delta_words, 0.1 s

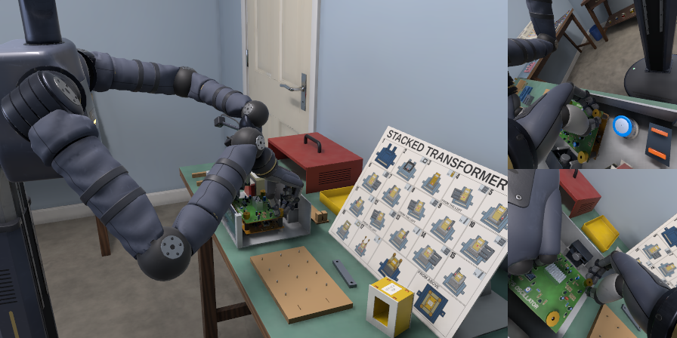R 60 506 1009, 0 100 0, 82 0 57, 9, tips 12 33 124, 23 60 125, 6 55 124, -10 42 56, -22 42 51. L -59 505 1099, 0 100 0, 43 0 90, 10, tips 15 -33 124, 23 -61 125, 6 -55 123, -10 -43 56, -22 -42 50. Base. Camera 1397, -1 37 93, 100 2 0

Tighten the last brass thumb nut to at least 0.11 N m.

R left 3 up 2 away 4 ccw 3 open 5t501498500i500503500m500504500r500500500l500500500 L left 2 up 2 away 2 ccw 3 open 4t500502499i500497500m500497500r500501500l501500500 B500500500
